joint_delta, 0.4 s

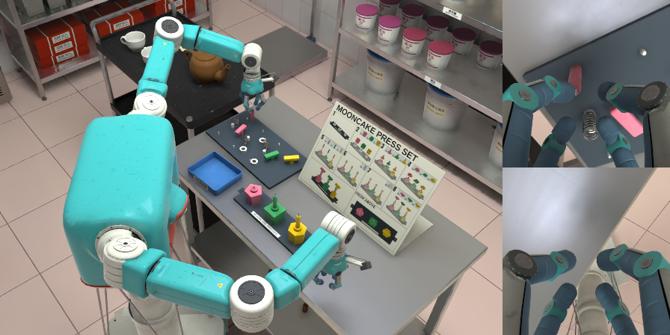R joints 84 45 -72 77 -88 90 27, 547 -204 103, -1 0 -100, -93 -36 1, 27, tips 0 -20 123, 20 0 123, 0 20 123, -20 0 123. L joints 75 105 -88 100 -75 72 -25, 372 563 92, 1 -1 -100, 83 -55 1, 29, tips 0 21 123, 21 0 123, 0 -21 123, -21 0 123. Torso joints 425. Base. Camera 319 -1009 1339, 2 71 -71, 100 -4 -1

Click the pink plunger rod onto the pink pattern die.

R500500500500500500500501t500500500i500500500m500500500r500500500 L498500500494500500494499t500500500i500500500m500500500r500500499 B500500500
